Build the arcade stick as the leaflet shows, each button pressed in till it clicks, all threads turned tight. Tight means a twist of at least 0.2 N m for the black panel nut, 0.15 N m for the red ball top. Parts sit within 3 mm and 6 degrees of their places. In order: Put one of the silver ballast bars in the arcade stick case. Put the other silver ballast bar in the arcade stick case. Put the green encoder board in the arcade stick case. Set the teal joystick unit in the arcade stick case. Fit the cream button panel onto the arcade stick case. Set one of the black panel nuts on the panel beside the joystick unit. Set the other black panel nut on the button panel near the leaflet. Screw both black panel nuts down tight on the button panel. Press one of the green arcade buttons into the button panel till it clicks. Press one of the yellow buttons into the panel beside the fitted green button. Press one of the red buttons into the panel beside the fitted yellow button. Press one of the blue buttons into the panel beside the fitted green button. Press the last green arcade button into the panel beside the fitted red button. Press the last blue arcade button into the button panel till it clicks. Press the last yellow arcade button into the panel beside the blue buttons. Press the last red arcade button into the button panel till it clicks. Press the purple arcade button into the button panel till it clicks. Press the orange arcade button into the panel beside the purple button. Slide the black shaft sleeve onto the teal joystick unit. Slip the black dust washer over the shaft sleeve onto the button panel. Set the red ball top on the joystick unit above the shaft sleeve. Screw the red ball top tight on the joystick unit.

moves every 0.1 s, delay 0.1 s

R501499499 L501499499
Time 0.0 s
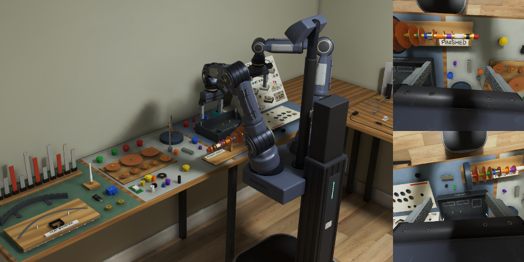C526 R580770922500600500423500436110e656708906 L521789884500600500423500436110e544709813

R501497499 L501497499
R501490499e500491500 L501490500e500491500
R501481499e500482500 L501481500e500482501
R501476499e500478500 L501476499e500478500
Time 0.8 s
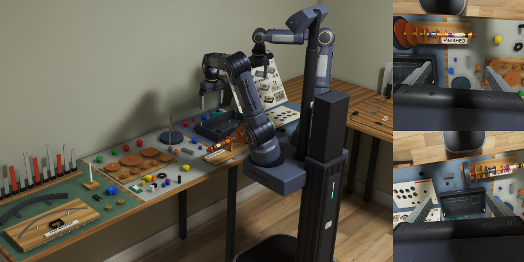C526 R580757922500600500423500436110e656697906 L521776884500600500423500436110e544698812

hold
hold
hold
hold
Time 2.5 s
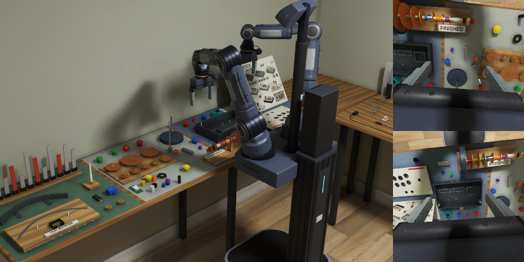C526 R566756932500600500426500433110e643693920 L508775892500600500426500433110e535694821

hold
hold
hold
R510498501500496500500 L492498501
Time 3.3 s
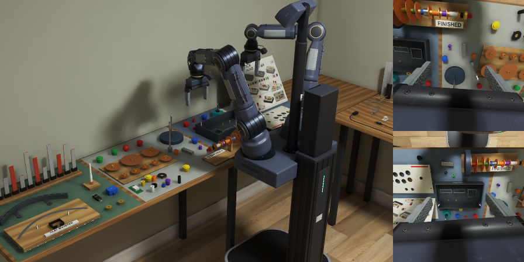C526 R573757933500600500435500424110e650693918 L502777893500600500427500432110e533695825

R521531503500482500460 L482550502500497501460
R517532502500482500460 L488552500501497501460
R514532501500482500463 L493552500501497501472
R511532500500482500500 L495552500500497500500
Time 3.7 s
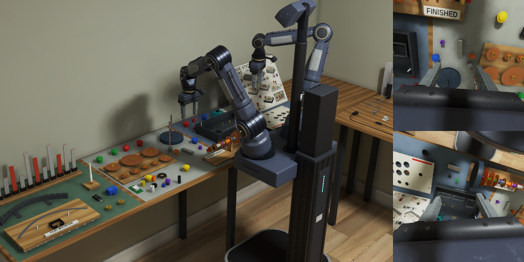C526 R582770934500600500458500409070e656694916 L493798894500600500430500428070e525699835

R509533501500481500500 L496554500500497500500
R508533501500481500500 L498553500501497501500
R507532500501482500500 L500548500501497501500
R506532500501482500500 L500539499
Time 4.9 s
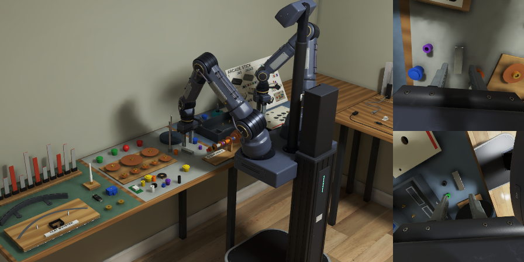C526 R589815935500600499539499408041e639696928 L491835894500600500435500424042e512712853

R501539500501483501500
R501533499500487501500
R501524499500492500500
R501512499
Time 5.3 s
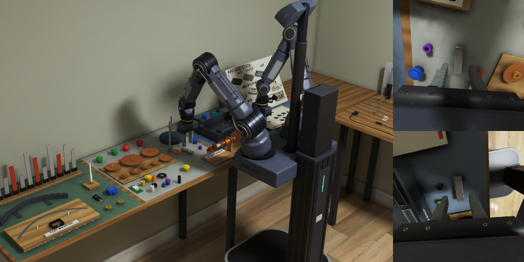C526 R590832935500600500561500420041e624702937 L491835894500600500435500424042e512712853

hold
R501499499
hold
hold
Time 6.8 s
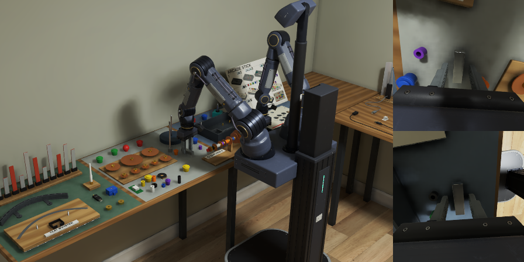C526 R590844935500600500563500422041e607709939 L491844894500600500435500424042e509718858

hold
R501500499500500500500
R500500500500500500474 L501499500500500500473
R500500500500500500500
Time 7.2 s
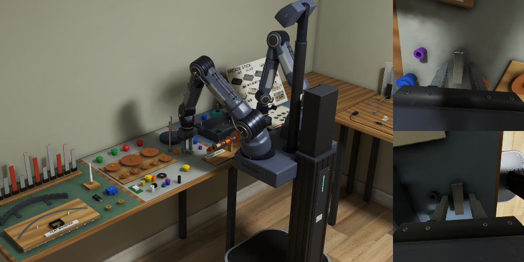C526 R590844935500600500563500423041e606709938 L491844894500600500435500424042e509718858

hold
hold
hold
hold
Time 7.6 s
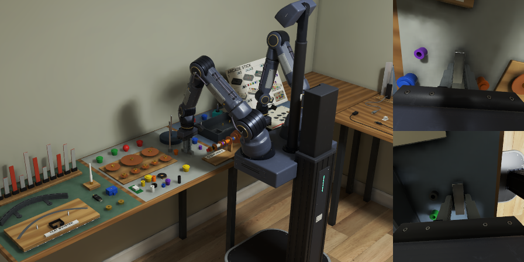C526 R590845935500600500563500423020e606709939 L491844894500600500436500424020e509718858

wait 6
R502499499
hold
hold
hold
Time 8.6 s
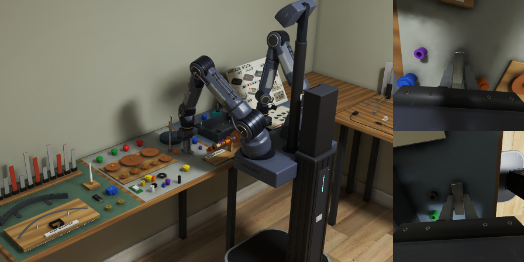C526 R590844935500600500563500423019e606709938 L491844894500600500436500424020e509718858

L502488502500497500500
L506476506500494500500
L515470514500489501500
L523471522500484500500
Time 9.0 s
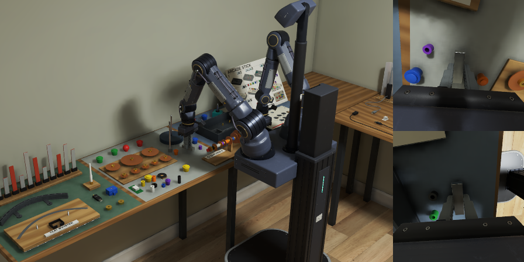C526 R590844935500600500563500423019e606709938 L493838896500600500441500419020e511715857

L526476526500482500500
L526482527500483500500
L526487527500483500500
L525489527501482500500
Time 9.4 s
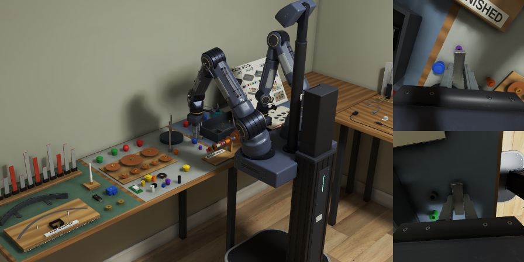C526 R590844935500600500563500423019e606709938 L504829907500600500463500407020e522709861

L525490526501482500500
L526492525500482500500
L525494525500482500500
L525496525500482500500
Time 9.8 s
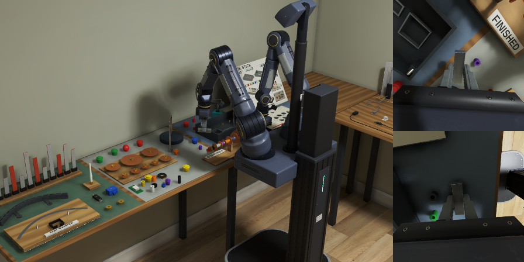C526 R590844935500600500563500423019e606709938 L515825919500600500490500401020e531708868

L524496525501482500500
L524497525501483500500
L525499525500483500500
L526501526500482500500
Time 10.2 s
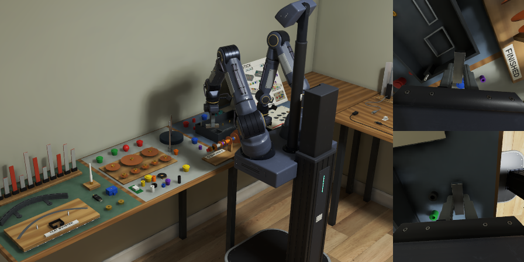C526 R590844935500600500563500423019e606709938 L526824930500600500517500401020e540709876

L526503526500482500500e518511519
L525504526501483500500
L526507526501483500500
L526510527500482500500
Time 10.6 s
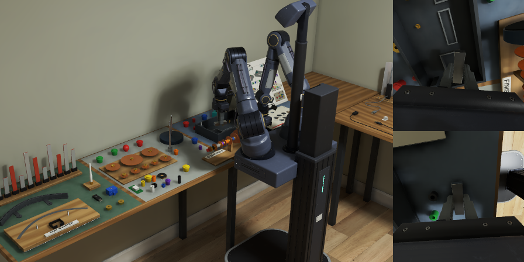C526 R590845935500600500563500423019e606709938 L537826942500600500542500409020e549714884

L527516528500482500500
L525521526501484500500
L517522517501488500500
L508520508501492500500
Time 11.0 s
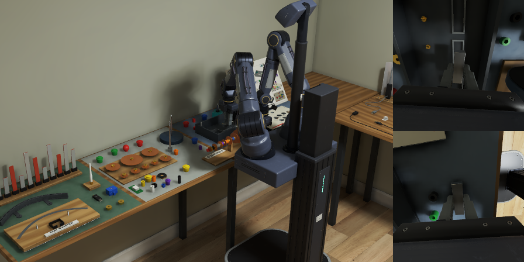C526 R590845935500600500563500423019e606709938 L548834954500600500564500423020e558723894

L502511502
L500502499
L500498498500500500500
hold
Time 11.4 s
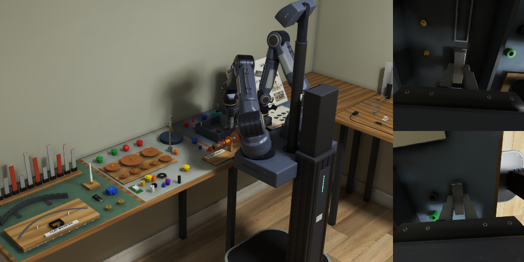C526 R590845935500600500563500423019e606709938 L549839955500600500567500426020e560728897

L500499499499500500500
L500499498494500498500
L499500496489500496500
L499502496492500496500
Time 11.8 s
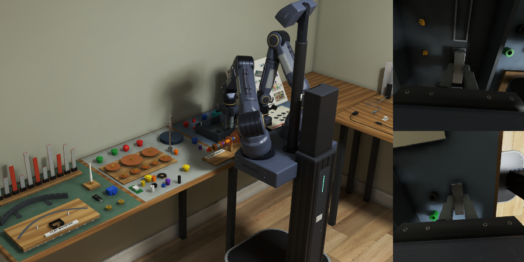C526 R590845935500600500563500423019e606709938 L549839955502600494568495426020e560729898

L499504498
L500502501500500500500
L501500504501499501500
L501501502506499503500
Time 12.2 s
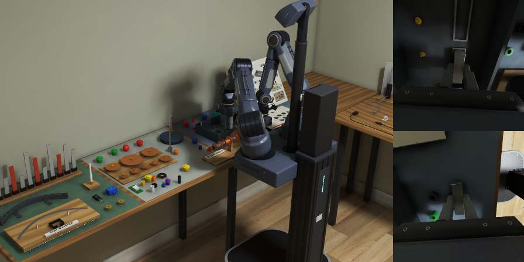C526 R590844935500600500563500423019e606709938 L549840955504599489568489427020e558733900

L501503500510500504500
L501503499508500503500
L501503498
L501501498501500500500
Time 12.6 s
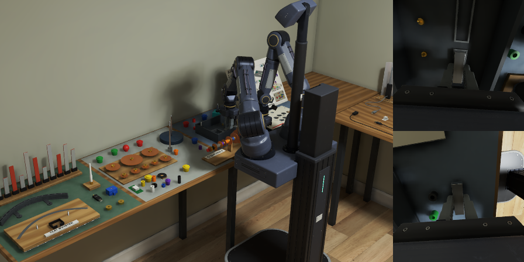C526 R590844935500600500563500423019e606709938 L549842955500600499568500427020e560730899

hold
hold
L500499499
hold
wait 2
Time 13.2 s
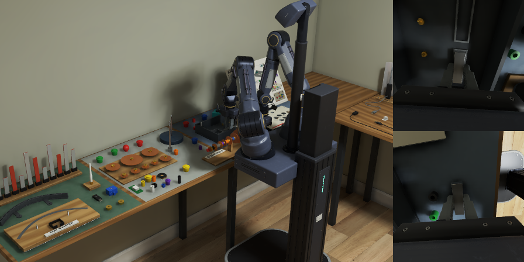C526 R590845935500600500563500423019e606709938 L549842955500600500568500427020e560730898

L500500499500500500510
hold
L501501499
hold
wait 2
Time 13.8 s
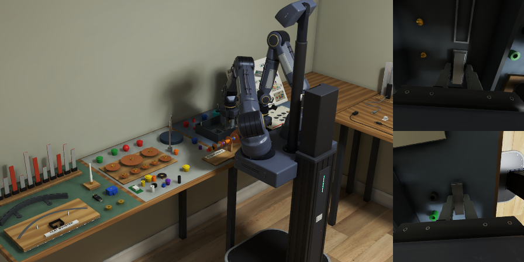C526 R590845935500600500563500423019e606709938 L549842955500600499568500427030e560730899

L500499498
hold
L499494498
L497483495500502500500
L491475487500504501510
L481474475499507501500
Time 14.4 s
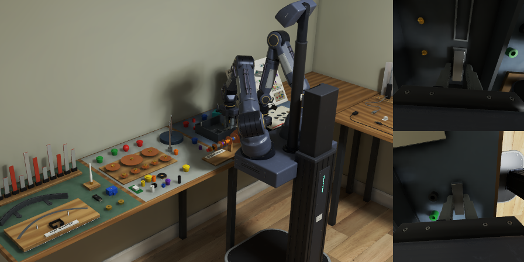C526 R590845935500600500563500423019e606709938 L548839954500600499567500426030e560728897

R499494499 L473477464498509502500
R497482501 L468483458498510502500
R492471507 L468488457498511502500
R483465517500499500500 L468491456498512503500
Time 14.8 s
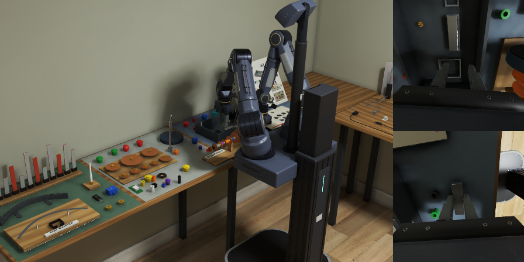C526 R589840936500600500563500423019e616706940 L536829938497600498556500417040e552714885

R474465526500498500500 L467493456498512503500
R470472533500498500500 L467494456498512503500
R469481539500498500500 L467495456498513503500
R469491544 L466496455498513503500
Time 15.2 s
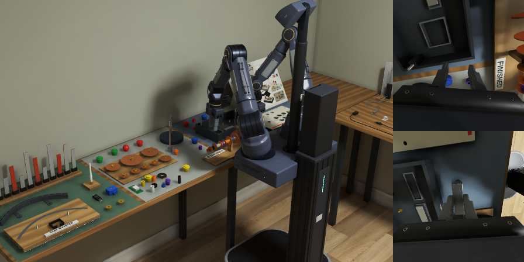C526 R580828947500600500565500424019e625705942 L523826922492600496541500409040e547708877

R472503543500499500500 L467497456499513504500
R477518538501498501500 L468498456499513504500
R483527531501498501500 L467498455499514504500
R491528518 L466498456499514504500
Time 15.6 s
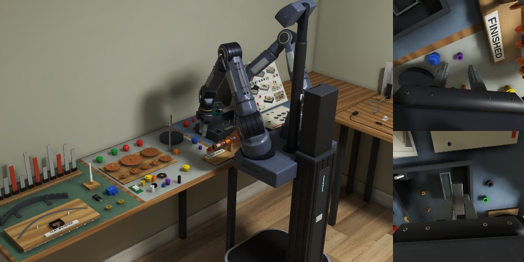C526 R568829965500600499567500426019e620713950 L509825903487599497522500403040e540703866

R497521506 L467499457499514504500
R500511500 L468499456499514504500
L468500456500514504500
L467500456500514504500
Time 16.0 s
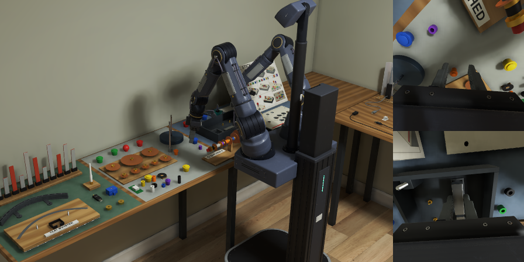C526 R565838970500600500567500426019e615720955 L494825884481598499501500400040e532700854

L467500457500514504500
L468500458501514504500
L468501456501514504500
L468501456501514504500
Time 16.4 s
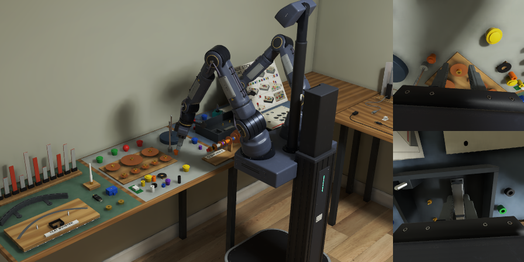C526 R565838970500600500567500426019e615720955 L479825866476597505479500402040e524700839

L468502457501514504500
L468502457501514503500e485510460
R501499500 L467502455501513503500e487512462
L469502457501513503500e489513464
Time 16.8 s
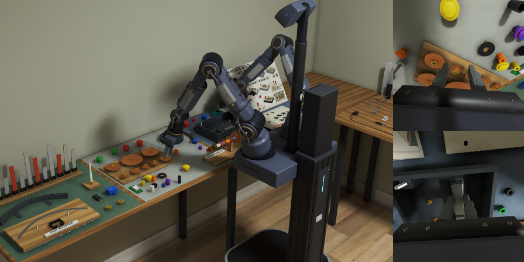C526 R565838970500600500567500426019e615720955 L465826847473595513459500409040e517704821

L470503456501513503500e490515464
L469503455502513504500
L470504456502512503500
L469505455501511503500
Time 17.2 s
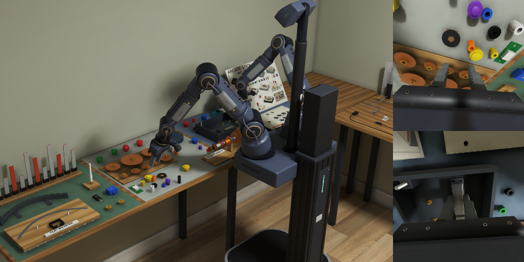C526 R565838970500600500567500426019e615720955 L451828829472594520443500418040e513710804

L470505457501511503500
L473506460502510502500
L477508465502508502500
L484511476501505502500
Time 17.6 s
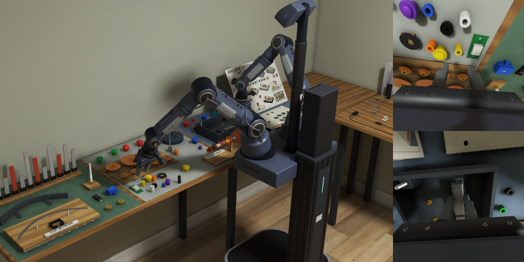C526 R565838970500600500567500426019e614720955 L437830811473592528430501428040e509721790

L492510487500503501500
L498505495
hold
hold
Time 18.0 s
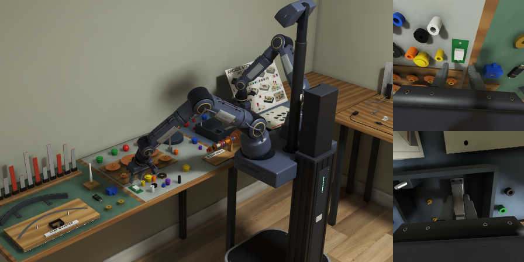C526 R565838970500600500567500426019e614720955 L432834804473592530426500433040e506728785

hold
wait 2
L502498501
hold
hold
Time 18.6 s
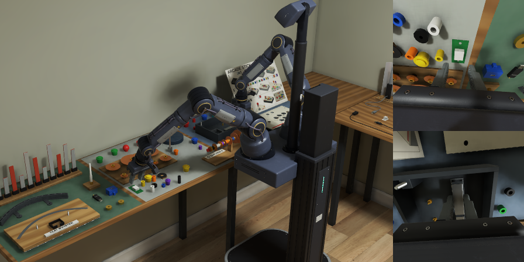C526 R565838970500600500567500426019e614720955 L432834804473592530426500432040e506728785

hold
R501501499494500498500 L501510499
R501502498489500496500 L501521499500501501500
R501504499492500497500 L501524500
R501504500497500499500 L501519500
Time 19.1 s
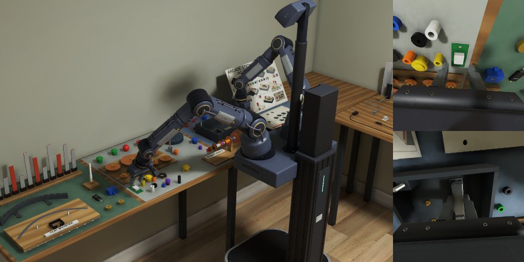C526 R565839969503600492567492426019e615723958 L432839804473591530426500433040e505731784

R502502502 L502510499
R502501504501500500500 L502502499500500500478
R502501503506500502500
R502502501511500504500 L501499501
